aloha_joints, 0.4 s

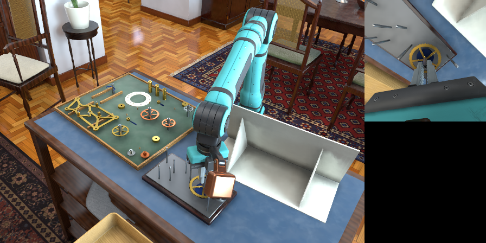R joints -11 17 85 0 79 -39, 809 153 88, 0 1 -100, -77 64 0, 11. Base. Camera 1415 454 820, -66 -43 -61, -56 83 3
[-0.200, 0.289, 1.476, 0.005, 1.371, -0.674, 0.10, 0.000, 0.000, 0.000]

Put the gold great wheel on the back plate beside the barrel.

[-0.200, 0.292, 1.492, 0.005, 1.352, -0.675, 0.00, 0.000, 0.000, 0.000]
